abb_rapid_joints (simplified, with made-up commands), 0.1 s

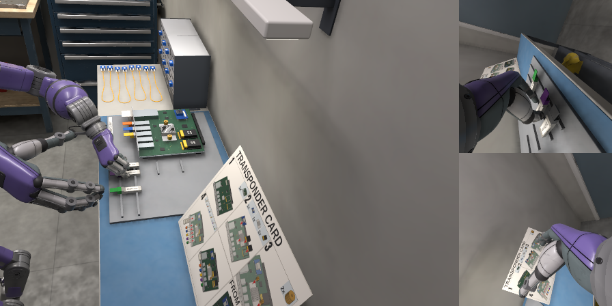R joints 39 75 41 139 -114 95 -42, 421 -356 414, 86 43 -27, 35 -89 -30, 96, tips 15 -12 123, 21 106 124, 4 106 125, -13 107 122. L joints 68 47 -61 121 47 -48 -37, 493 52 35, 64 -1 -76, 2 100 0, 11, tips 15 -28 125, 15 -65 126, 6 -43 74, -10 -40 66. Torso joints 439. Base. Camera 487 -845 815, 28 74 -61, 96 -27 11
T_ROB_R: MoveAbsJ [38.6,74.8,40.7,138.8,-114.5,95.2,-42.4], v10, fine, tool0;
T_ROB_R: g_MoveTo 96.0;
T_ROB_R: Set_thumb [15.0,-12.0,123.1];
T_ROB_R: Set_index [21.1,105.7,124.2];
T_ROB_R: Set_middle [3.9,106.3,125.3];
T_ROB_R: Set_ring [-12.5,106.7,121.6];
T_ROB_L: MoveAbsJ [68.4,47.3,-60.6,121.2,46.6,-47.5,-37.0], v10, fine, tool0;
T_ROB_L: g_MoveTo 11.0;
T_ROB_L: Set_thumb [15.2,-28.2,124.8];
T_ROB_L: Set_index [15.1,-65.3,125.6];
T_ROB_L: Set_middle [6.4,-43.3,73.9];
T_ROB_L: Set_ring [-9.9,-40.2,66.1];
Set_torso [438.9];
Set_base [0.0,0.0,0.0];

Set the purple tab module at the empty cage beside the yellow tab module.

T_ROB_L: MoveAbsJ [67.5,47.1,-60.9,120.4,45.8,-46.5,-37.4], v80, fine, tool0;
T_ROB_L: g_MoveTo 11.2;
T_ROB_L: Set_thumb [15.4,-28.2,124.8];
T_ROB_L: Set_index [14.9,-65.7,125.6];
T_ROB_L: Set_middle [6.3,-43.3,74.3];
T_ROB_L: Set_ring [-9.9,-40.3,66.2];
Set_base [-0.1,0.0,0.0];
